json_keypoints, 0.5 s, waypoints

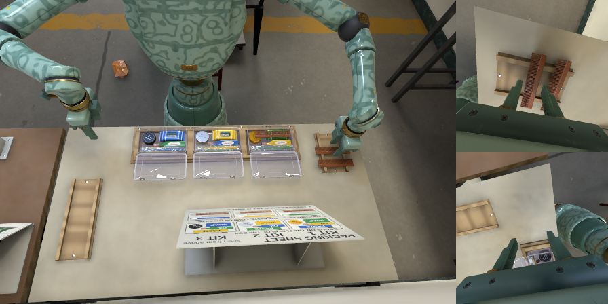R 395 -290 131, 0 0 -100, -100 0 0, 60. L 443 512 31, 0 -1 -100, 100 -2 0, 39. Base. Camera 871 47 883, -44 8 -89, 6 100 6
{"right": {"points": [395.5, -289.7, 250.9, 435.2, -290.1, 130.9, 355.6, -290.3, 131.0]}, "left": {"points": [443.1, 512.9, 151.4, 472.6, 511.4, 31.4, 413.6, 512.4, 31.4]}, "base": [0.0, 0.0, 0.000]}

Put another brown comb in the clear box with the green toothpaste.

{"right": {"points": [395.4, -289.8, 251.0, 435.1, -290.3, 130.9, 355.5, -290.4, 131.0]}, "left": {"points": [442.4, 511.6, 132.0, 472.5, 510.9, 12.1, 413.5, 511.8, 11.8]}}
